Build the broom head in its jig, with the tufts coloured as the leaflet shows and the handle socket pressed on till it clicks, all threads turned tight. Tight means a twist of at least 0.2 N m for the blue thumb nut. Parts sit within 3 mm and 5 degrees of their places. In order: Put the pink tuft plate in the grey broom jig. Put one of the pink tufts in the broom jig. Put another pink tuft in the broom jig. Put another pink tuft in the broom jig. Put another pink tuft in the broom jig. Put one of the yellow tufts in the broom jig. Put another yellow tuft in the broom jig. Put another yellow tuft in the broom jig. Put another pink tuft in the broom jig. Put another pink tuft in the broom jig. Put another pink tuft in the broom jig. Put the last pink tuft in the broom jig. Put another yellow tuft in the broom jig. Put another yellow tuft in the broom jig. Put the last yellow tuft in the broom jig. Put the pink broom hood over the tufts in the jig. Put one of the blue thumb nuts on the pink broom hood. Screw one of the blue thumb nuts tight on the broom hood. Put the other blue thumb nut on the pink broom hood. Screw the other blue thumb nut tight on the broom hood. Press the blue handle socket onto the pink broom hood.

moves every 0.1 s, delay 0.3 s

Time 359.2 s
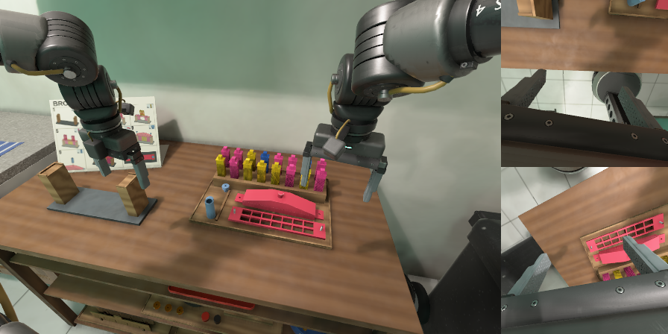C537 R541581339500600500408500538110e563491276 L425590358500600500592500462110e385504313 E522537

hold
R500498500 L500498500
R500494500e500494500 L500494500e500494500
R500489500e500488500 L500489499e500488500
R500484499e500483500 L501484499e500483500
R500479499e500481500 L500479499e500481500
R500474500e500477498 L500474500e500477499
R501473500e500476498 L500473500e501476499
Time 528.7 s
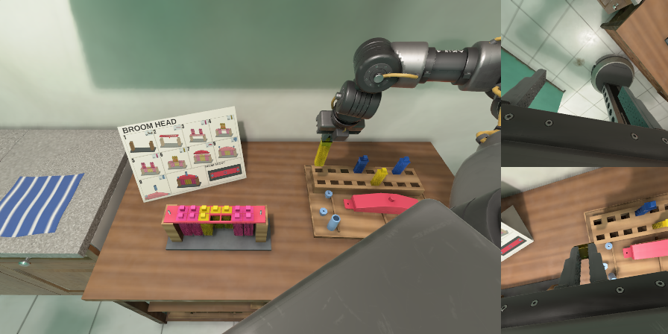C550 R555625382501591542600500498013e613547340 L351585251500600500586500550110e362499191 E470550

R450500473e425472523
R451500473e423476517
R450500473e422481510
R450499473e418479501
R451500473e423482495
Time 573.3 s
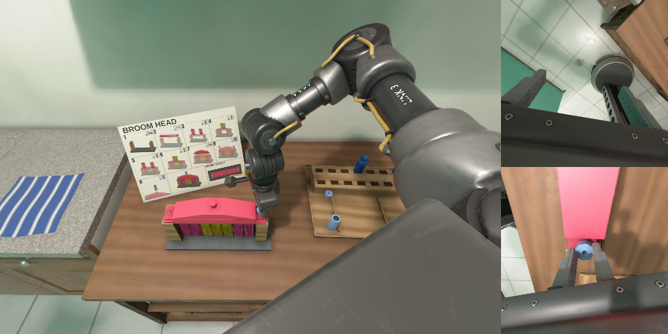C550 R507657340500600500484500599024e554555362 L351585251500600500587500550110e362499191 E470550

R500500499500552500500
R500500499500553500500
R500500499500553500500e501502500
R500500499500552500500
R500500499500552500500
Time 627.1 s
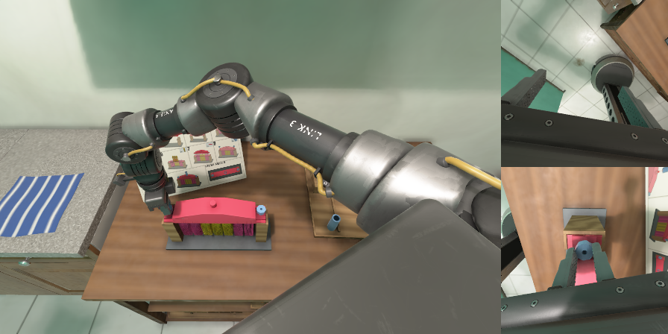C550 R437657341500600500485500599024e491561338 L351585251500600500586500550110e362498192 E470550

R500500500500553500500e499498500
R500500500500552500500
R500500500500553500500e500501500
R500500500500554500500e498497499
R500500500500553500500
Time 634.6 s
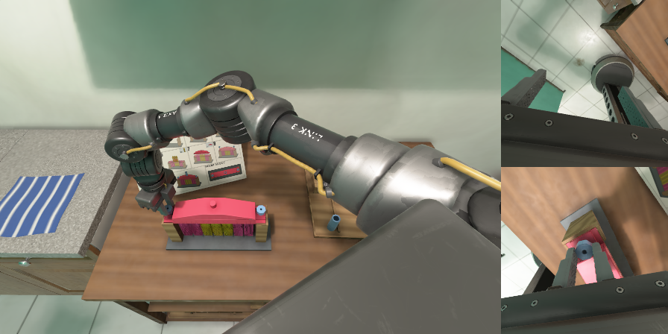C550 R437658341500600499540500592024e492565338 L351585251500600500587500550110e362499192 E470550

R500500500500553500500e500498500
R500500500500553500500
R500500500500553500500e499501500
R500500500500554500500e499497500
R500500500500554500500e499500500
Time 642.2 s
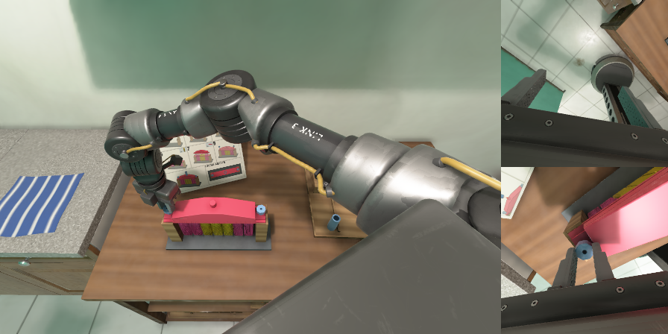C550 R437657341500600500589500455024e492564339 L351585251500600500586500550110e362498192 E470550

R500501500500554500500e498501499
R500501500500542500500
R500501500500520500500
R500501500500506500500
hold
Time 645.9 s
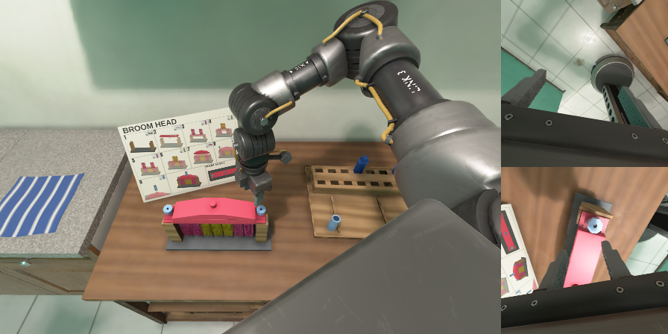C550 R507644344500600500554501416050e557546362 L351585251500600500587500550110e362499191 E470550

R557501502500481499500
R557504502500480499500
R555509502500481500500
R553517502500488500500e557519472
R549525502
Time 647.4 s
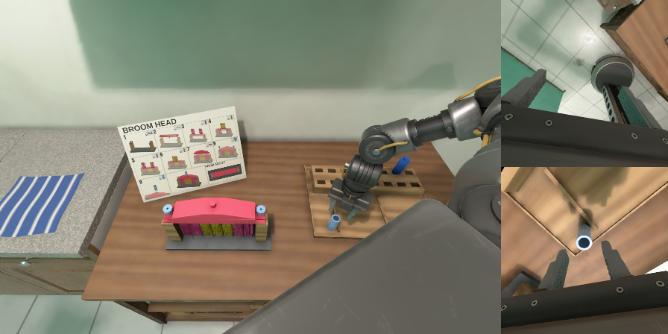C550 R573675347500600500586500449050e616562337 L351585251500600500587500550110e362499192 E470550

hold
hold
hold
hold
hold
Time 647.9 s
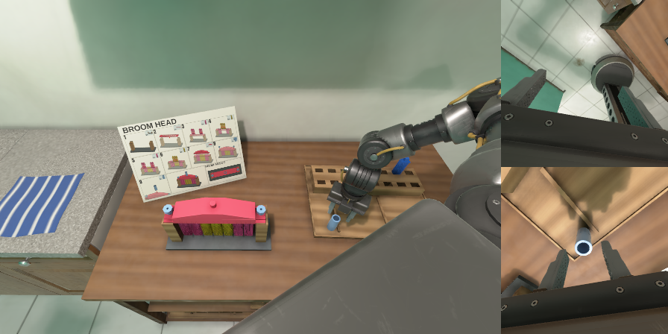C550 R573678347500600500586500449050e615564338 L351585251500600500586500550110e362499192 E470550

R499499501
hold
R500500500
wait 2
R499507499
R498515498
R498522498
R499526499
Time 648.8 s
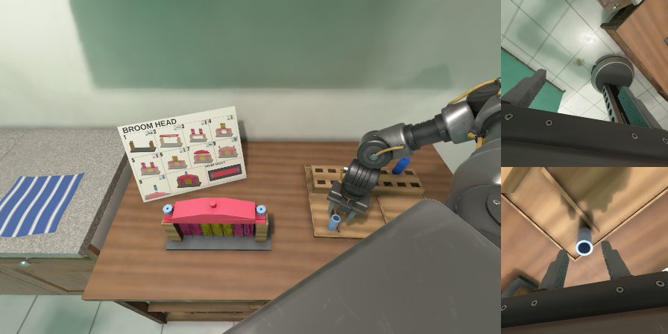C550 R573678347500600500586500449050e615564338 L351585251500600500587500550110e362499192 E470550

R500523500
R501515500
R501507499
R500502499
hold
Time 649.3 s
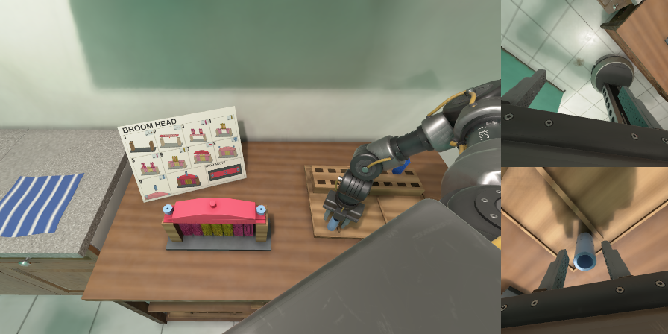C550 R572690346500600500586500449050e610570341 L351585251500600500587500550110e362499191 E470550

R500500500500500500460
R500500500500500500460
R500500500500500500460
R500500500500500500468
hold
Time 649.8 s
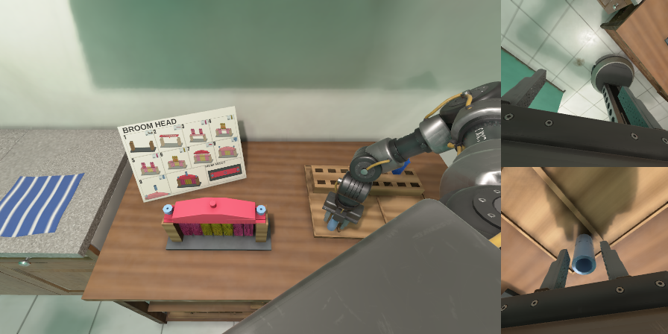C550 R572691346500600500586500449040e609571341 L351585251500600500586500550110e362499192 E470550

hold
R500498500
R500492500
R500484500
R500470500
R500458500
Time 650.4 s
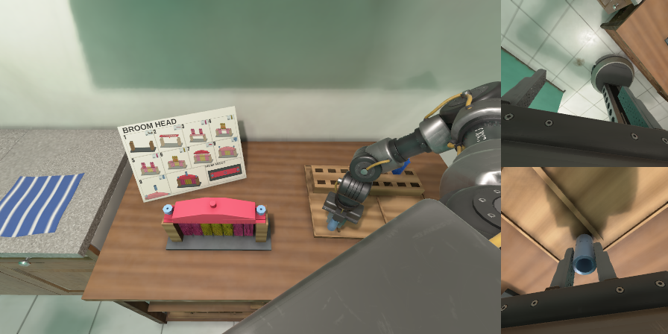C550 R572690346500600500586500449028e610570341 L351585251500600500586500550110e362499192 E470550

R500450500
R500447500
R500446500
R499446500499500500500
R496447500
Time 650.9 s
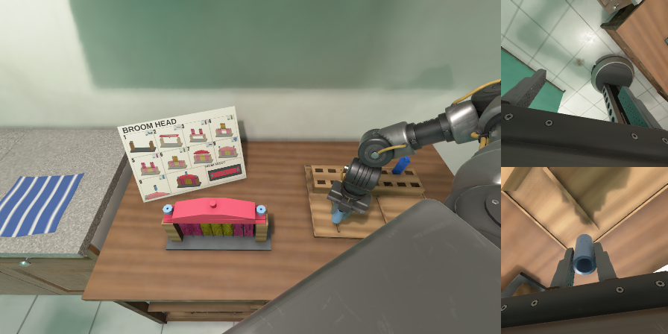C550 R572673346500600501586500449028e617562336 L351585251500600500586500550110e362499192 E470550

R490448499
R480453498499499499500e490485511 Le500500499
R469460498499497499500e479484523
R457470499500493499500e465479533
R450482498499491500500e452473538
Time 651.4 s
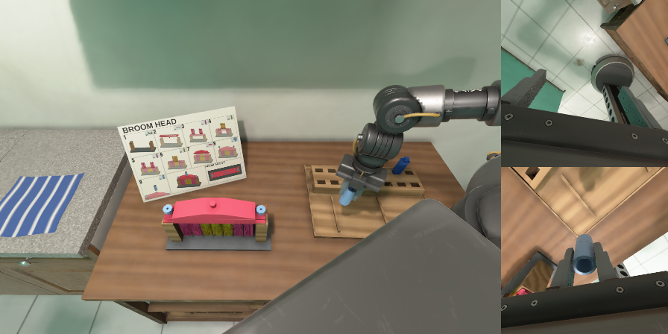C550 R570644346499600501586501449028e624554330 L351585251500600500587500550110e362499192 E470550

R447490498499490500500e446474538
R446496497500491500500e441477535
R447500496500492500500e438484529
R446500496500492501500e439489523
R446500496500492501500
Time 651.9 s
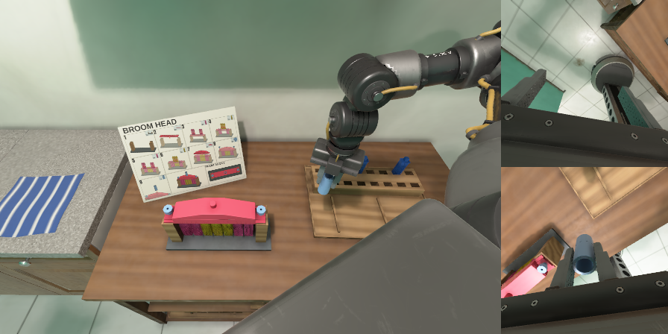C550 R545631345500600500592500462028e597540350 L351586251500600500586500550110e362499192 E470550

R446500497500492501500
R446501497500492500500
R446500497500492500500
R446500496500492501500e445497502
R447500496500492501500
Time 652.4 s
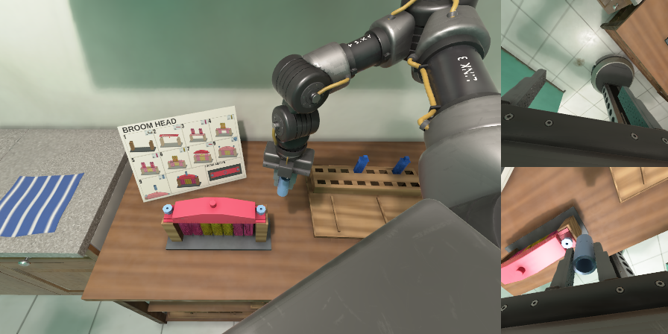C550 R519630343500600500597500475028e571536359 L351585251500600500586500550110e362498192 E470550

R448500497500492500500
R449500497500492500500
R456500497500493501500
R464500498500495501500
R476500499500496501500
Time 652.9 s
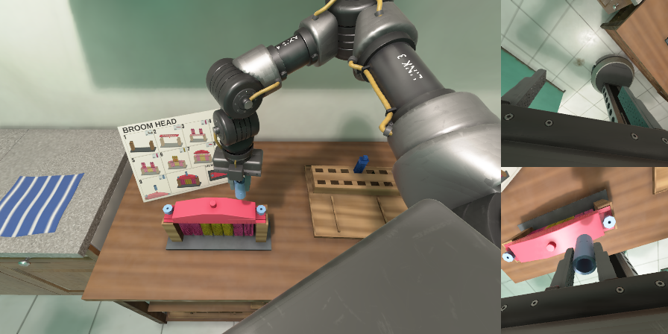C550 R489631341501600500599499490028e541535360 L351585251500600500586500550110e362498192 E470550

R486500499
hold
R499500500
hold
hold
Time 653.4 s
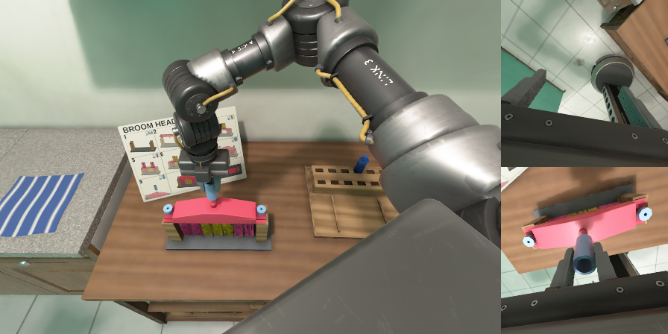C550 R472631340500600500600500499028e526536356 L351585251500600500587500550110e363498192 E470550

hold
hold
R501500500
R502500499
hold
hold
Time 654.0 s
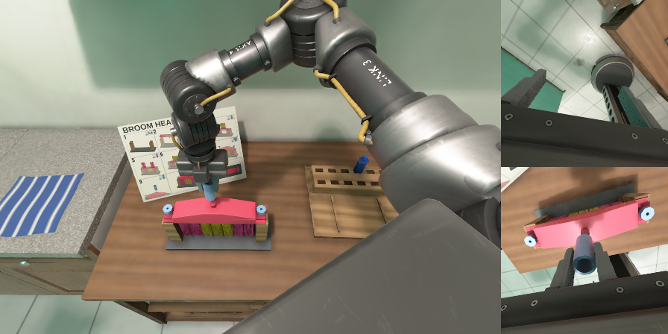C550 R472631340500600500600500499028e525537356 L351585251500600500586500550110e362498192 E470550

hold
R500506501
R500511501
R500514502
R500514502e497507500
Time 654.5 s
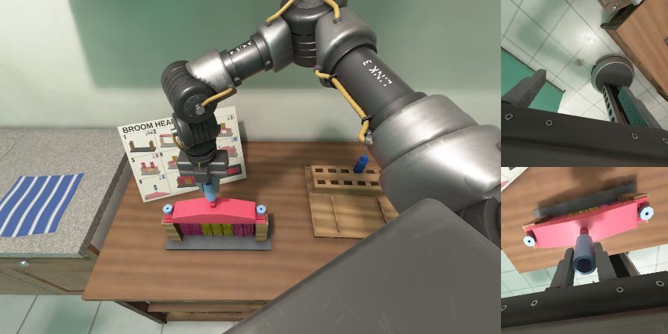C550 R472631340500600500600500499028e525537356 L351585251500600500586500550110e362498192 E470550

R501512501
R501507500
R500506500
R500506500
R500505499
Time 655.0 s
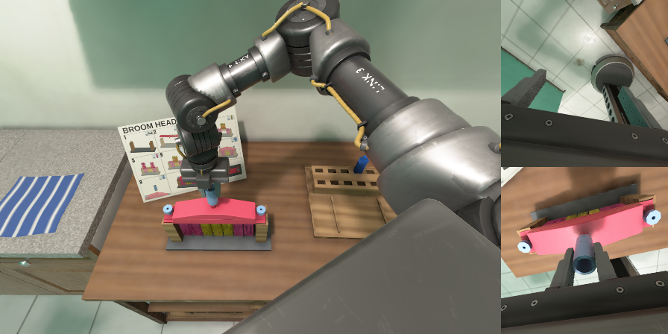C550 R472638341500600500600500499028e524541357 L351585251500600500586500550110e362499192 E470550

R500504500
R500503500
hold
hold
R500504500
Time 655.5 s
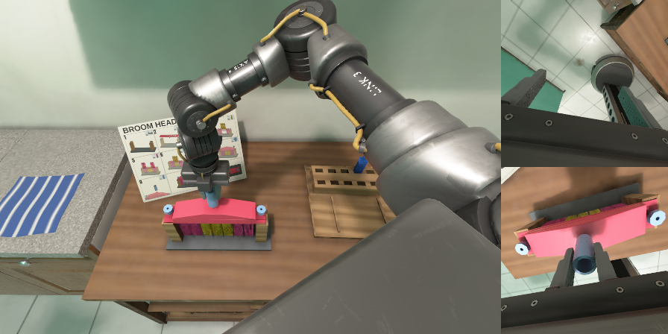C550 R472641341500600499600500499028e524543357 L351585251500600500587500550110e362499192 E470550

R500507500
R500509500
R500510501
R500511500
R500512500
R500510501
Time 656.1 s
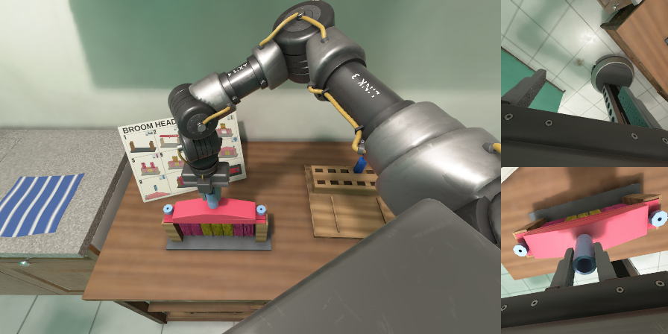C550 R472642341500600500600500498028e523545357 L351585251500600500587500550110e362499192 E470550

R501509501500500500500
hold
hold
R501506501
R501503501
R500501501
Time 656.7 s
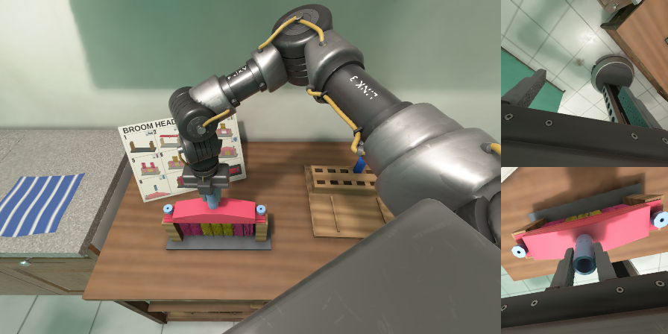C550 R472644341500600500600500499028e523546357 L351585251500600500587500550110e362499192 E470550

R500499501
R500498501
hold
hold
hold
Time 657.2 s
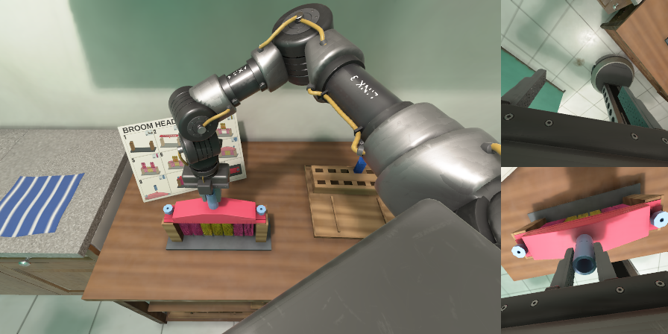C550 R472644341500600500600500499028e523545357 L351585251500600500587500550110e362499192 E470550

R501499500
R501500500500500500522
hold
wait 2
R500499499
R500493499
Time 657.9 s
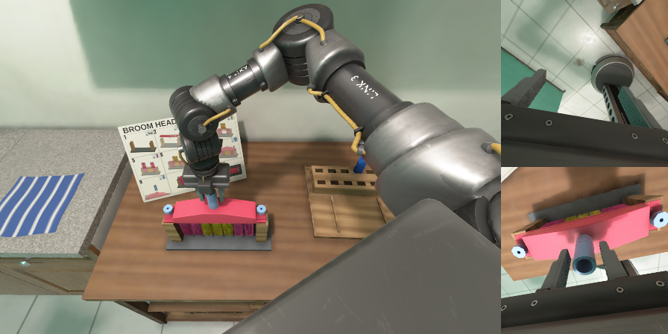C550 R472644341500600500600500499050e523546357 L351585251500600500586500550110e362499192 E470550

R500485500
R501473500
R505464498
R518469492e517474501
R531478486
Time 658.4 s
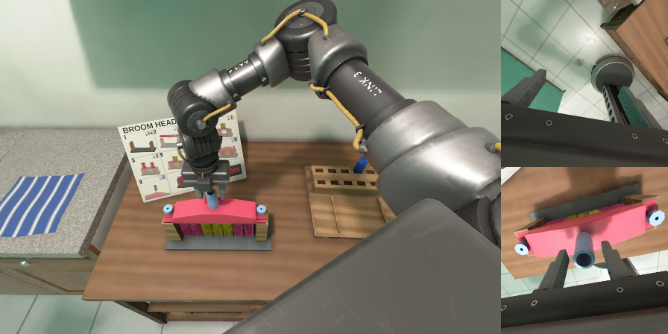C550 R472639341500600500600500499050e524543357 L351585251500600500587500550110e362499192 E470550

R541487482
R545492481
R542495483
R534496486
R522498489
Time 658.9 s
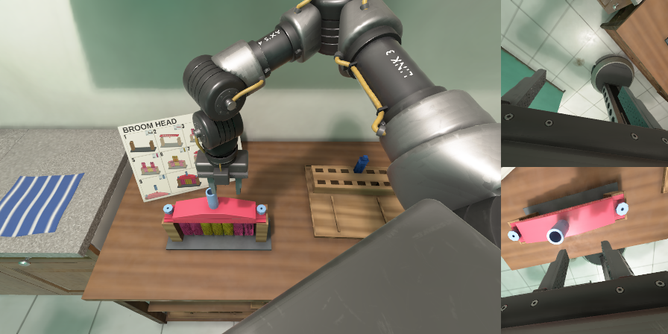C550 R486626334499600500600501499050e535532358 L351585251500600500587500550110e362498192 E470550

R513499493
hold
hold
R501500500
R501500500
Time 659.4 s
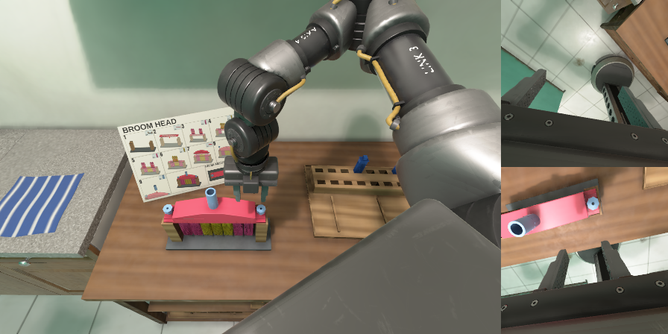C550 R500624329500600500600500499050e546531359 L351585251500600500586500550110e362498192 E470550

hold
hold
hold
hold
hold
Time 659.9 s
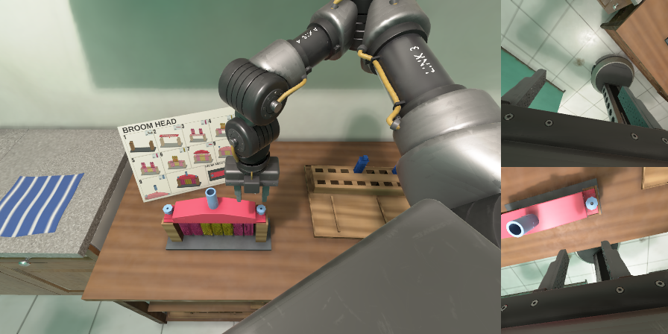C550 R500624329500600500600500499050e546531359 L351585251500600500586500550110e362498192 E470550

hold
hold
hold
hold
hold
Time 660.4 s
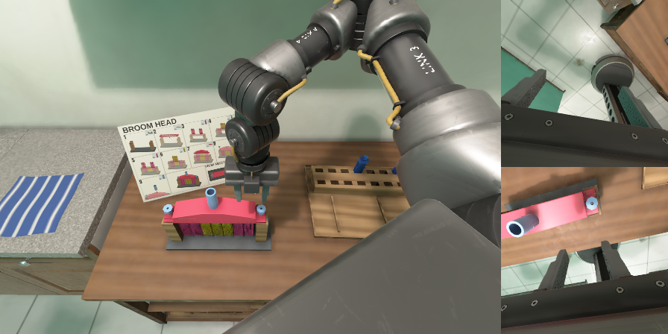C550 R500624329500600500600500499050e546531359 L351585251500600500587500550110e362498192 E470550

done
